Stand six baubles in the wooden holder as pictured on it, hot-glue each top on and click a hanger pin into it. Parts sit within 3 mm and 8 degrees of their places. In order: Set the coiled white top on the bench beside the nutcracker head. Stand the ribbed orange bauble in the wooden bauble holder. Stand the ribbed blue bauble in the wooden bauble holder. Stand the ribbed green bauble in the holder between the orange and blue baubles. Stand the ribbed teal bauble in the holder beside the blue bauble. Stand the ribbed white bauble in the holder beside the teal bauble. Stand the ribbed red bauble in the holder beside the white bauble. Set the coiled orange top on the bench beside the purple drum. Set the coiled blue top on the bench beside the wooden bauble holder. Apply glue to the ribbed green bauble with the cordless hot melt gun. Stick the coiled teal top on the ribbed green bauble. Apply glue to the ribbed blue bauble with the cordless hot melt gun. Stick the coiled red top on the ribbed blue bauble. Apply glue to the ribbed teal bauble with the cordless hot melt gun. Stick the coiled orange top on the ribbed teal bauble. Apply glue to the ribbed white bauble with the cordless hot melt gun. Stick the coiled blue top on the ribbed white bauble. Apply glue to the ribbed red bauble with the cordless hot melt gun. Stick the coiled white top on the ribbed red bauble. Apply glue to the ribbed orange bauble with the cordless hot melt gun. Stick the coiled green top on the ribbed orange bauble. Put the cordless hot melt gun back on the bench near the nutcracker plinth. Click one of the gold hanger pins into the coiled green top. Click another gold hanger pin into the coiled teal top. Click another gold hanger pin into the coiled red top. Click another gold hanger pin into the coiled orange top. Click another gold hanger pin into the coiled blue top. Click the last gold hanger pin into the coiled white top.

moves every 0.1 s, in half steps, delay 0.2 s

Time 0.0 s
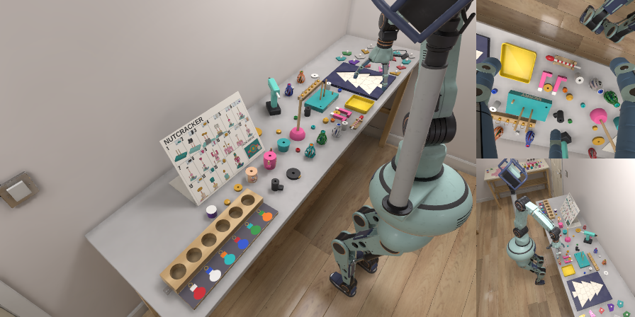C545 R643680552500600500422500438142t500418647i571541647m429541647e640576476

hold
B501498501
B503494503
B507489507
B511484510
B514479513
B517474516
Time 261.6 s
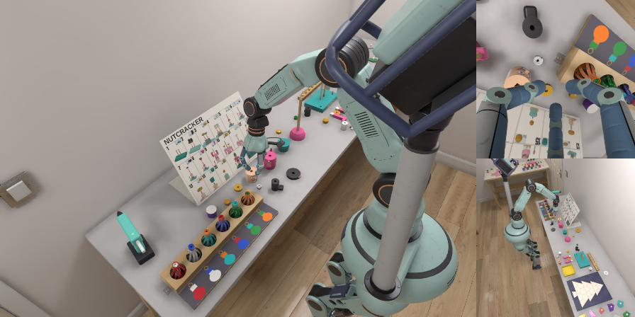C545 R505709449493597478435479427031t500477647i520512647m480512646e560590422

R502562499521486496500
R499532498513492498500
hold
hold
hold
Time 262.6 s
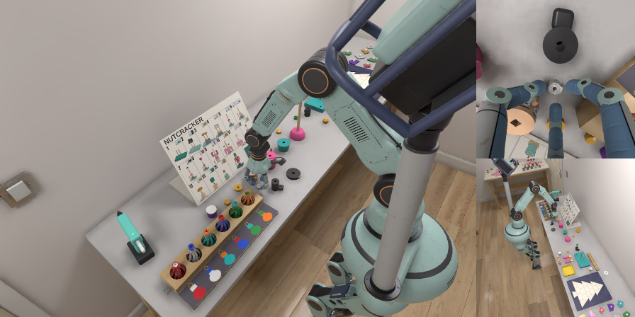C545 R509734451500600500448500415031t500477647i521512647m480512646e550598424

R502506499
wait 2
Rt500505500i495497500m504498500
hold
Rt500505500i495497499m504498500
Rt500505500i495497499m504497500
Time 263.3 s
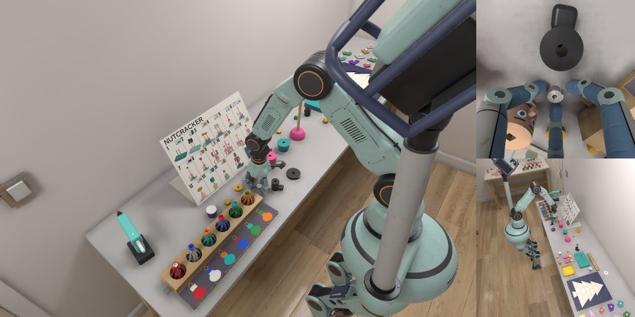C545 R509737451500600500448500415030t500478647i520512647m480512646e548601426

Rt500505500i495497500m504497500
Rt500505500m504497500
Rt500502498i497498498m503498498
Rt500502498
hold
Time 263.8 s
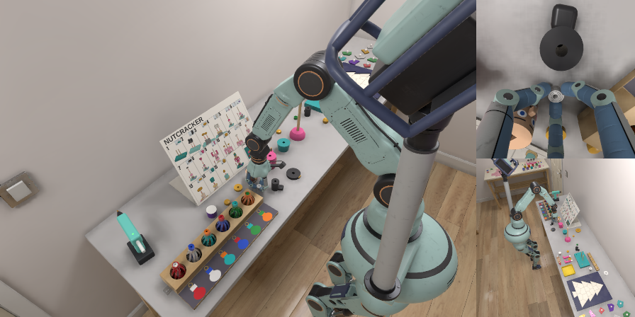C545 R509737451500600500448500415017t500484647i514508648m485509647e548601425

Ri498499499m502499499
hold
hold
R500468500
R499432498
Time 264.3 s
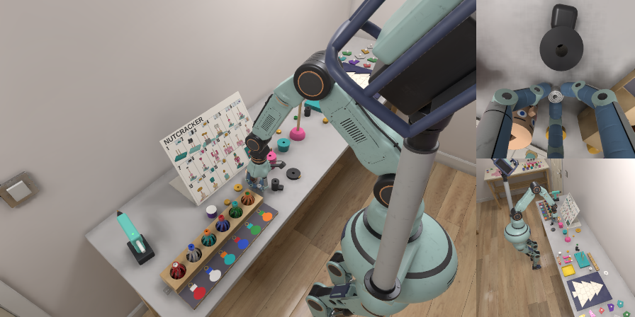C545 R509737451500600500448500415017t500484646i514508646m485509646e548601426

R495404491
R486390480
R465398457
R447416431
R432446411
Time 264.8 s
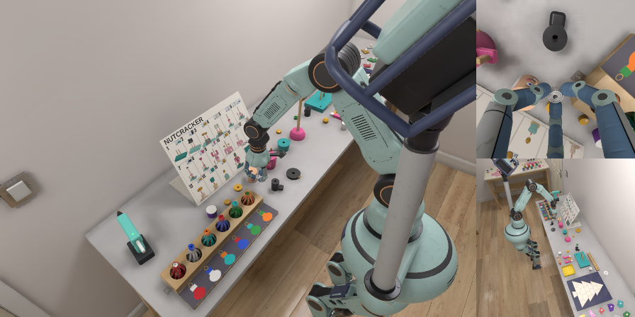C545 R507718449499600500448500415017t500484646i514508646m485509646e556590418

R422468400
R422490400
R420500400
R419504398
R420506395
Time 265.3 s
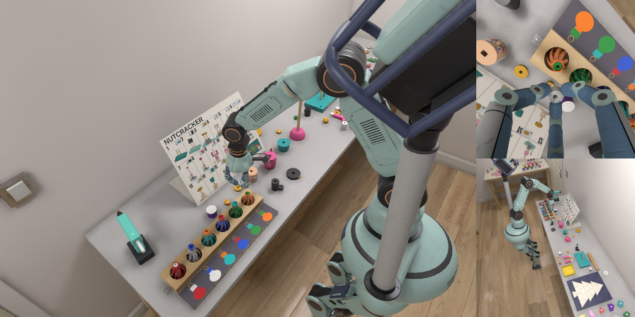C545 R492705428500600501448500415017t500484646i514508646m485509646e555587406

R420508397
R421508399
R420508395
R420508397
R421508399
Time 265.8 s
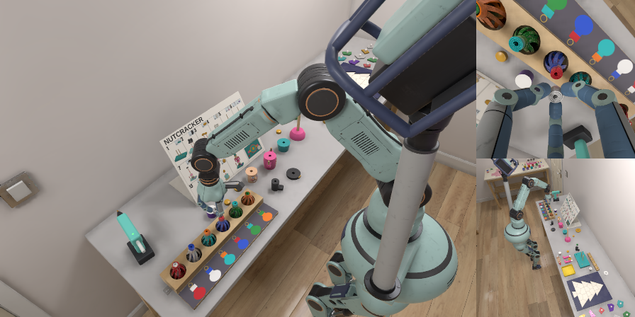C545 R468706397500600500448500415017t500484646i514508646m485509646e541596395

R421506399
R425506406
R431506414
R449506434
R465504453
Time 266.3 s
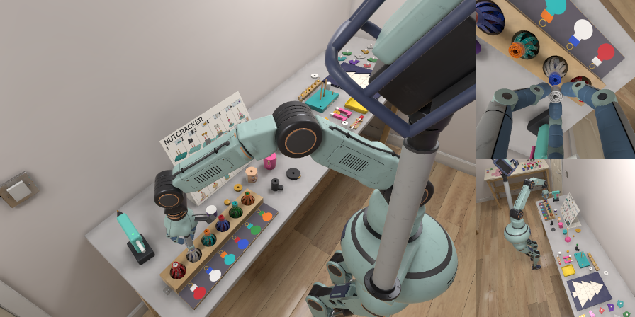C545 R447708370500600500448500415017t500484646i514508646m485509646e527612382

R482502478
R495500494t500501500m503500499
hold
hold
R499522503i497498498
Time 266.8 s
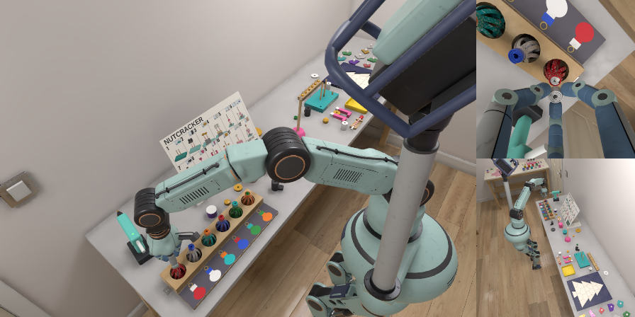C545 R439709359500600500448500415017t500484646i514508646m485509646e521622375

R499540503m502499499
R501540502
R503530501t500502499
R500516500i498499499
hold
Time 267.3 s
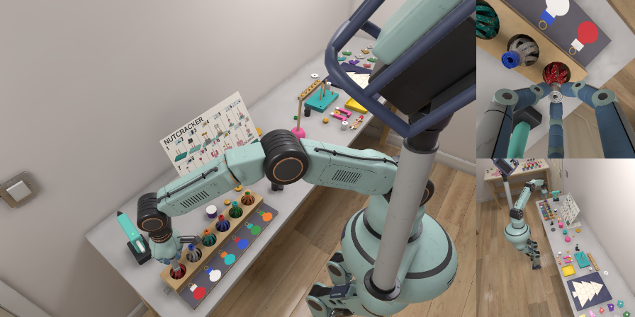C545 R439714359500600500448500415017t500484647i514508646m485509646e520624375

R500502500
hold
hold
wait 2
R500496500
R500490500i497499499m502498499
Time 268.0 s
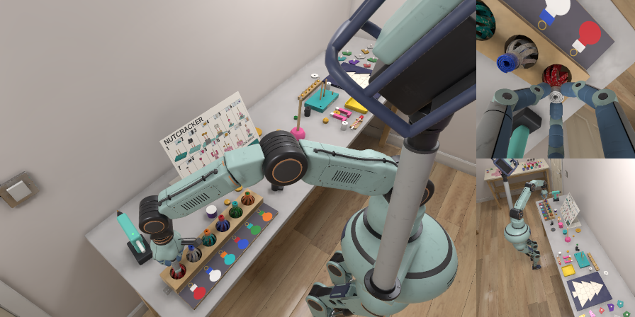C545 R439717359500600500448500415017t500484646i514508646m485509646e520625375

R499490498
R500494496
R501498497
R500498500
hold
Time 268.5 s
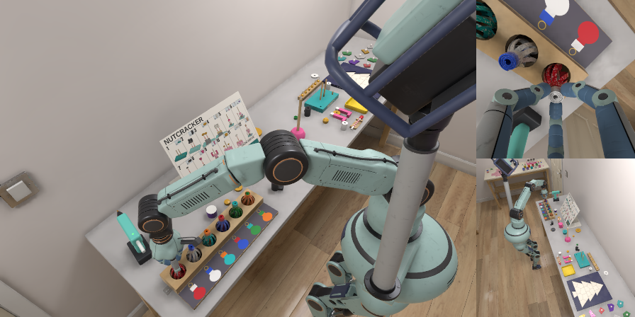C545 R439715359500600500448500415017t500484646i514508646m485509646e520624375

hold
R500506500
R500510500
R500510500
R500506500
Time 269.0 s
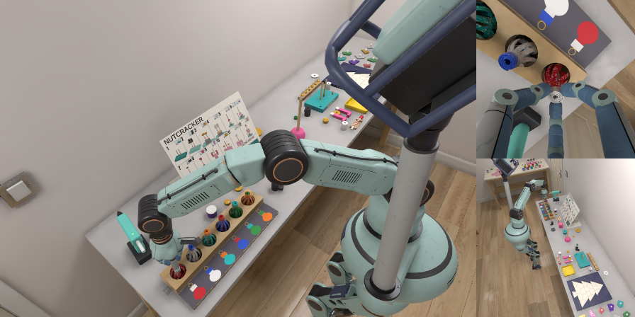C545 R439715359500600500448500415017t500484646i514508646m485509646e520624375

hold
R500502500
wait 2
Ri499499500m501499500
Rt500501500
Rt500499500i501501500m499501500
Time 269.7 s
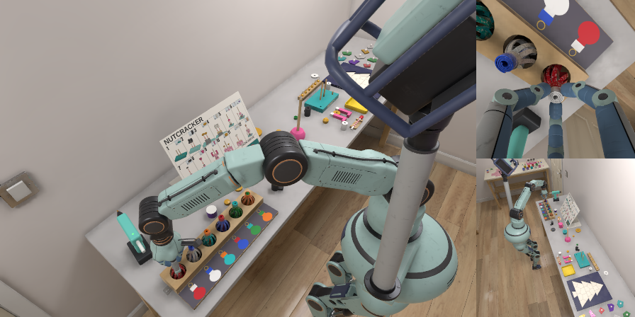C545 R439717359500600500448500415018t500484647i514509646m485509646e520625375

Rt500496500i503502500m497502500
Rt500494500i505503500m495503500
Rt500494500i505503500m495503500
Ri504502500m498501500
Rm499500500
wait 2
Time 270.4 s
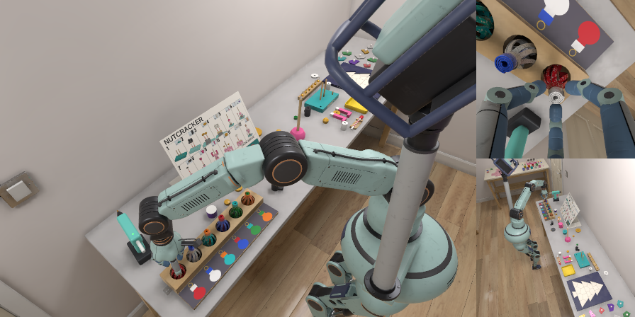C545 R439717359500600500448500415030t500477647i520512646m480512646e520625375

R503472501498502501500t500488500i511506500m490506500
R505448502494506501500t500476500i521512500m479512500
R507444510481516503500t500473500i523513500m476514500
R506458517471526506500m483510500
R495470530465532507500i509505500
R482482539463534507500
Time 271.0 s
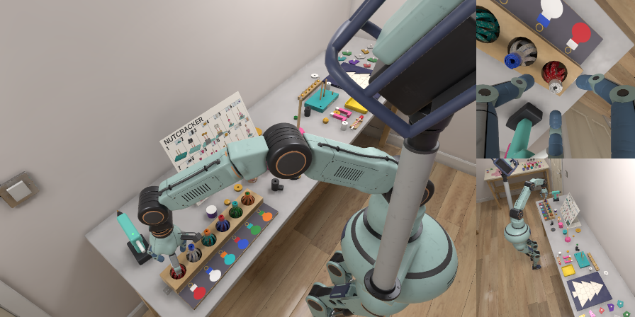C545 R440709359498600493443494418070t500456647i537521647m463521647e523619378

R474494542462536508500
R473500539463534507500
R471502540463534507500
R471504540462534508500
R469506540462534508500
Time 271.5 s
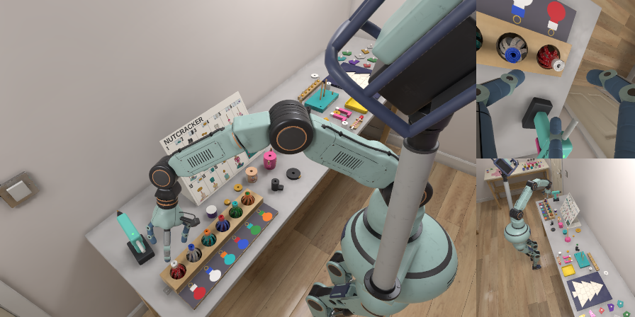C545 R435704368485592464423466446088t500448647i545526647m455526647e525614391

R468506539463534507500
R469506536463534507500
R471506535463534507500
R472508537462534508500
R469508536463534510500
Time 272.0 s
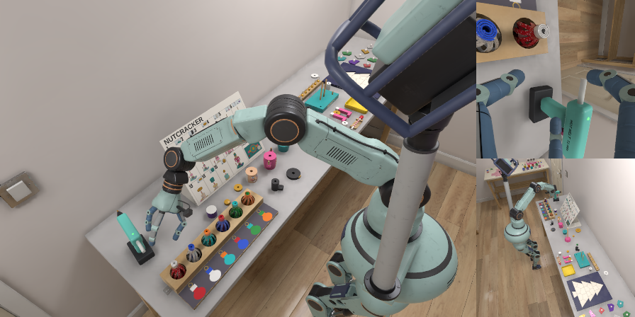C545 R427705377466576444415450484089t500448647i545526647m455526647e525618403

R469508536464536509500
R471508535463534507500
R472510532465532507500
R474512529470530506500
R481508521477522507500
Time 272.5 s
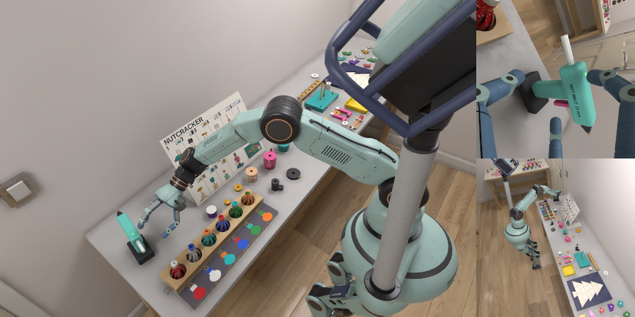C545 R417706387440549437422447533089t500448647i545526647m455526647e523624410

R487506514484516504500
R493502508492508502500
hold
R500500500
hold
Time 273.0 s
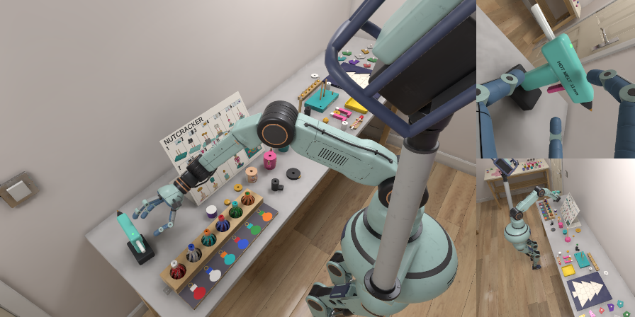C545 R412708392427535441432453556089t500448647i545526647m455526647e522629413

R498500496
R484500486
R469500475
R463502467
R463500467
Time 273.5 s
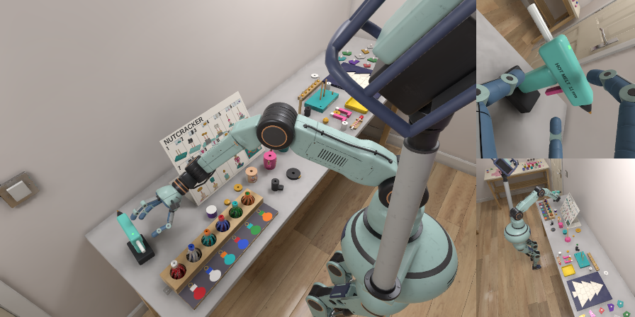C545 R410708390427535441432453556089t500448647i545526647m455526647e521630412

R468498473
R477500481
R487500491
hold
hold
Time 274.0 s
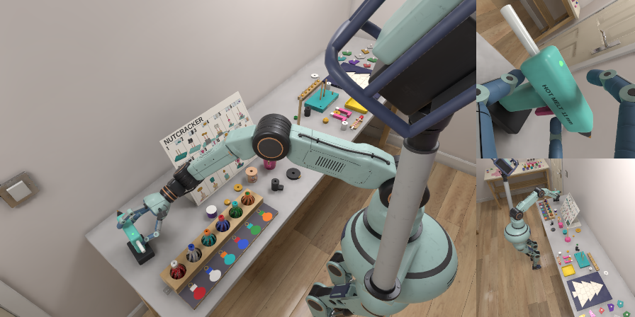C545 R402708384427535441432453556089t500448647i545526647m455526647e518636407

hold
Rt500505500i496497500m504497500
hold
Rt500505500i496497500m504498500
Rt500505500i496498500m504498500
Rt500505500i496498500m504498500
Rt500505500i496498500m504498500
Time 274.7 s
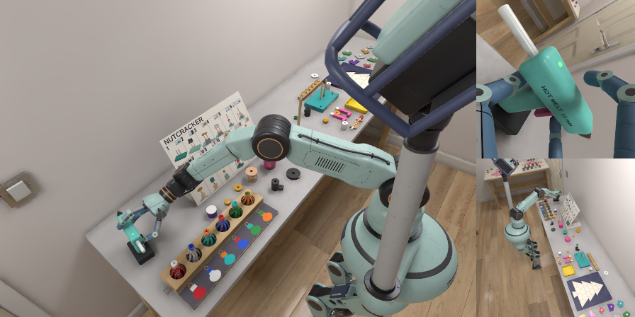C545 R402708383427535441432453556080t500452647i542524647m458524647e517636407

Rt500505500i496498500m504498500
Rt500505500i496498500m504498500
Rt500505500i496498500m504497500
Rt500501500i496497500m500499500
Ri496497500
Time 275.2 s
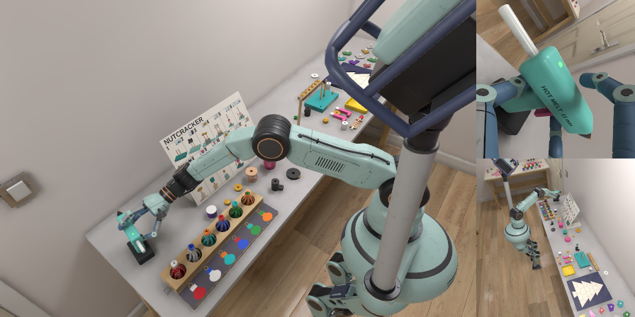C545 R402708383427535441432453556068t500459647i537521647m463521647e517636407

Rt500502500i499500500m501499500
Rt500506499i496498499m507497499
Rt500510498i491496498m511494498
Rt500510497i490494497m511493497
Rt500509498
hold
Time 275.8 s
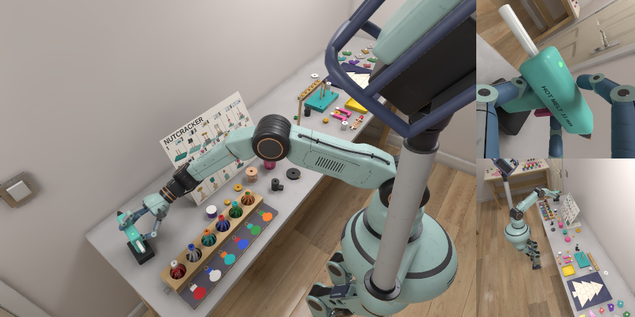C545 R402708383427535441432453556064t500460647i534520647m465521647e517636407

Rm508495498
hold
R500482500
R502454499i492494498m507496499
R514426488
R539410471t500507498i497496499
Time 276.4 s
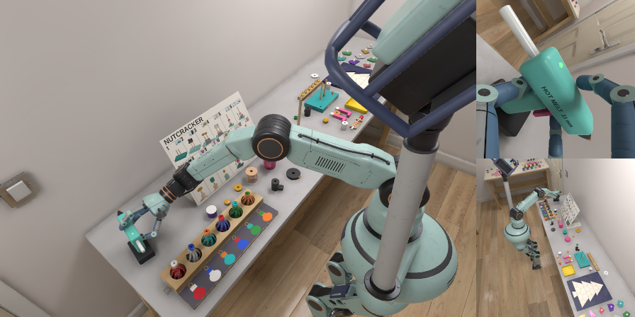C545 R402707383427535441432453556060t500461646i532519646m466519646e518635407

R562416455m509496498
R578430442t500507499
R588446435i497497499
R594452429
R594460429
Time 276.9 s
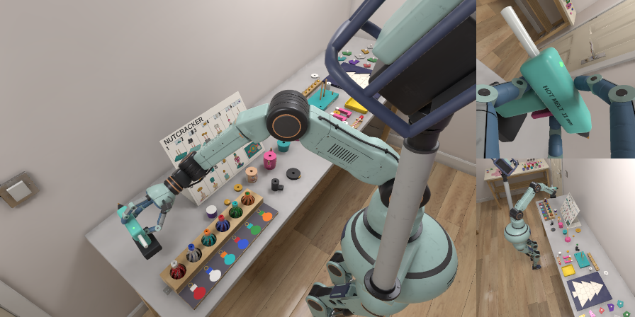C545 R413687375427534441432452556059t500461646i531517646m466519646e528612403

R594466429
R582484440
R564508454m507495498
R539518471
R516512487
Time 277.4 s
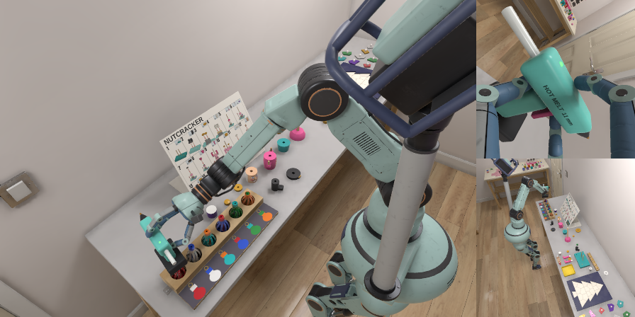C545 R438677357427534441432452556059t500461647i531517646m466519646e544593395

hold
hold
hold
B500499500
B501497500
B502493500
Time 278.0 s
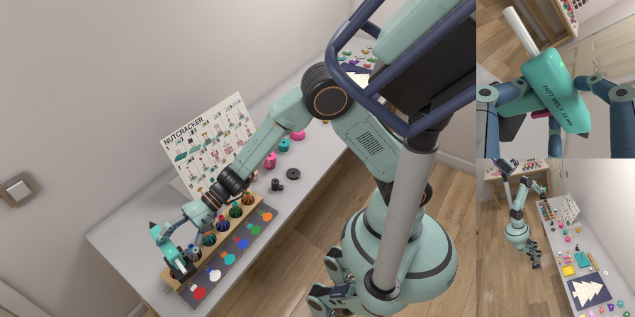C545 R443680353427535441432453556059t500461647i531517646m465519646e545592393

B504489500
B505485500
B506482499
B507479499
B508476500
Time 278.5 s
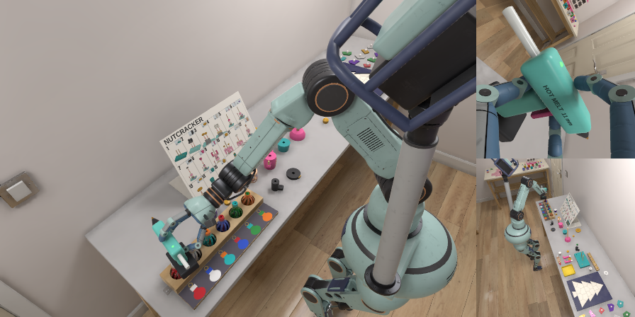C545 R445680357427535441432453556059t500461647i531517646m465519646e547592398

B508473500
B509470499
Ri498498500m508495498 B510468499
B511467499
B511465499
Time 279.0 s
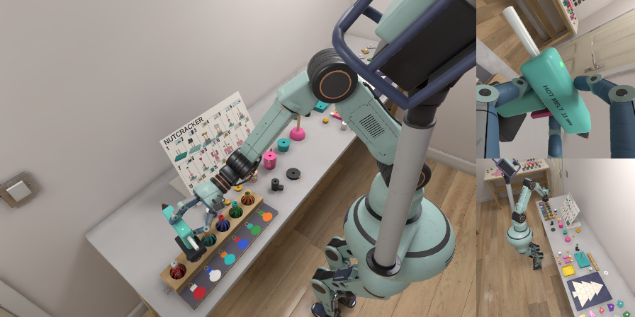C545 R450680371427535441432453556059t500461647i531517646m465519646e552592411

B512463499
B512462500
B513461500
B512462499
B512462499
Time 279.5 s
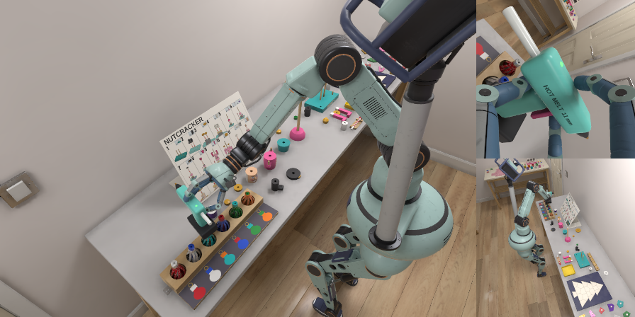C545 R457680390427535441432453556060t500461647i531517646m465519646e559592430

B512462499
B512462499
B512463499
B512465499
B511466499
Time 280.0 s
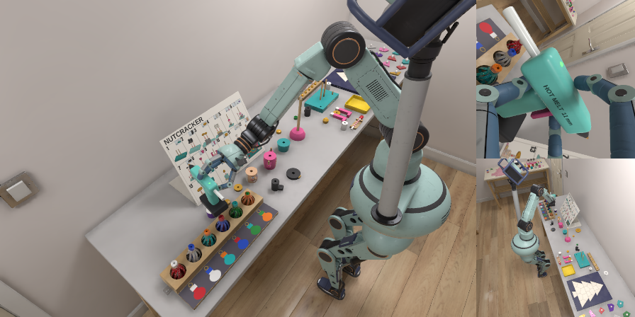C545 R465680411427535441432453557060t500461647i531517646m465519646e568592451

B510468500
B509471500
B508474499
B508477499
B507480500
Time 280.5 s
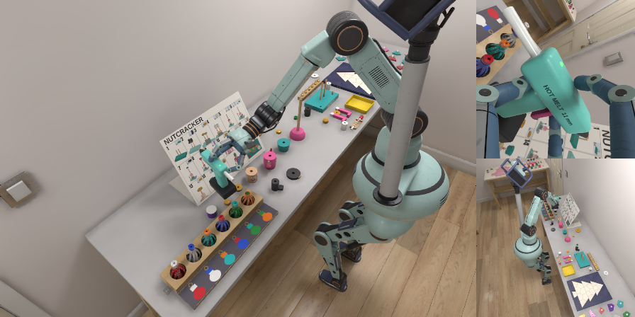C545 R473680429427534441433453557060t500461647i531517646m465519646e575592468

B506482500
B504486500
B503490500
B502493500
hold
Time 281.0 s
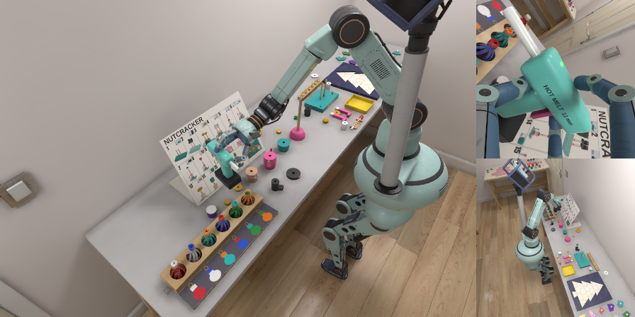C545 R477680440427534442433453557060t500461647i531517646m465519646e579592479

hold
hold
R510500493492498493500
R520502486483496484500
R529504478476494474500
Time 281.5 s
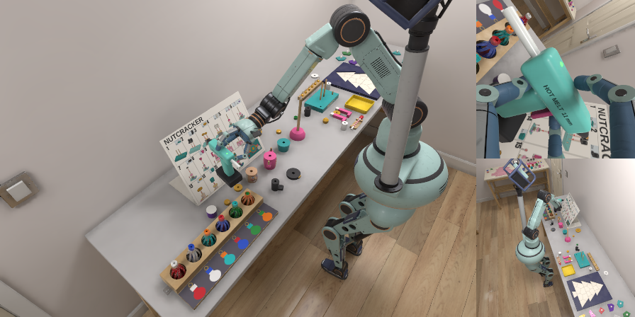C545 R477680441427535442433453557060t500461647i531517646m465519646e579592480

R534504474471492470500
R536506473468490469500
R536506473468490469500
R537506472466490468500
R538506469465490466500
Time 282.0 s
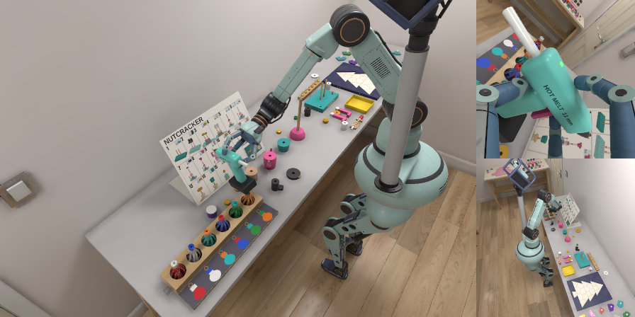C545 R485682435438535430422483560059t500462647i531517646m465519646e579592481

R536508470468490467500
R537508472468490467500
R537510472465492466500i498498499m507493498
R536512470466492468500
R535516471468490467500
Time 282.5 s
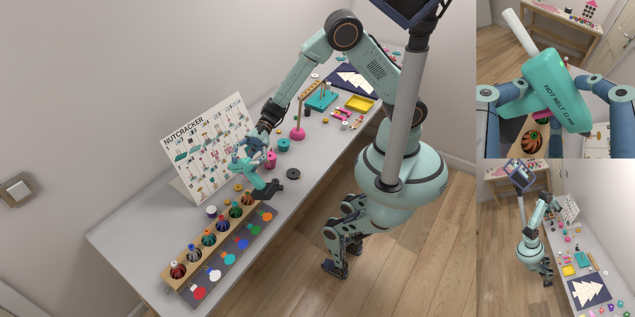C545 R495683427454529416418521553059t500462647i531517646m466520646e575596482

R532522475468490467500
R521528485469492471500
R508532494475494477500
R502536499486496485500
R500532500495498494500
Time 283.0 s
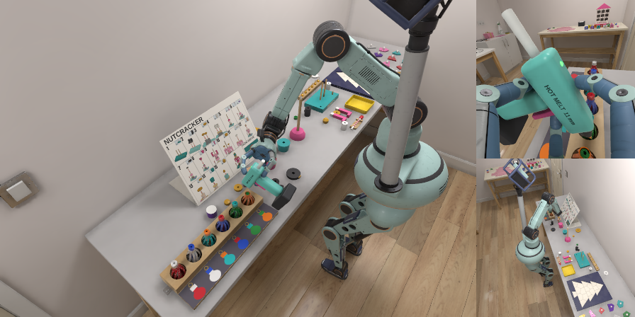C545 R505689420468512406428561532059t500463647i532518646m467520646e567605481

R500518500t500506498i497499500m505491498
hold
R501500502
hold
hold
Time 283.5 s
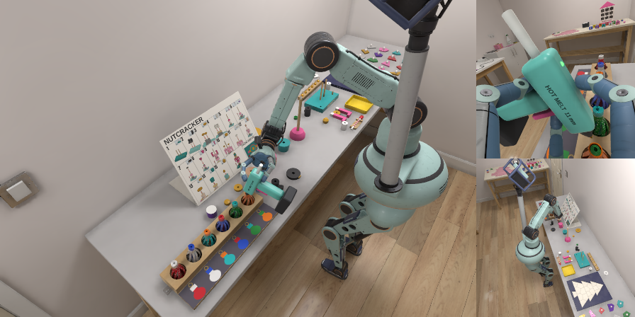C545 R505695419471508405432568527058t500464646i532518646m467520646e561612482

hold
Rt500510497i489494497m511487496
Rt500516495i479488492m519482492
Rt500518494i478487491m521482491
Rm519485492
Ri480486491m518488493
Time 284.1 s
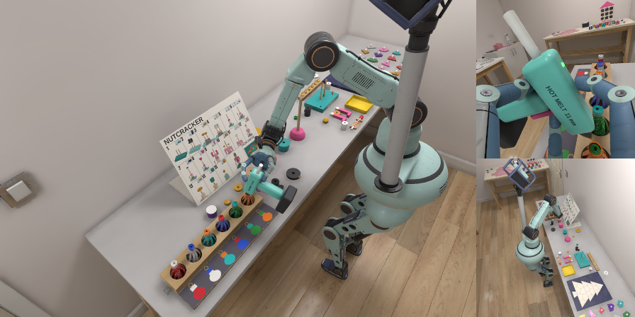C545 R505695420471508405431568527053t500466646i530518646m470516645e562612482

hold
Rt500514496i483487493m515490495
R502496499t500510497i487489495m511493497
R501492502t500508498i491490497m508495498
R504476516501502502500t500506498i493492497m506496498
R507464539505504504500t500505499i494493498m505496499
R515462578512508510500t500505499i495495498m505495499
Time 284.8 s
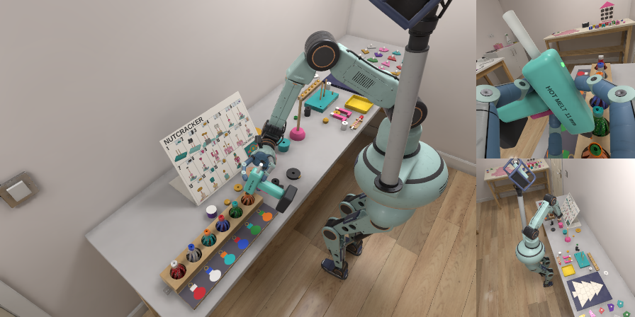C545 R505694420471508405431568527054t500465646i531518646m470517646e562611482

R522468610518514513500t500505499i496497499m504494499
R526470635522516516500t500505499
R527472641525518519500t500504499i496498499m504494498
R528474643525518519500i497498499
R529478645525518519500m504494499
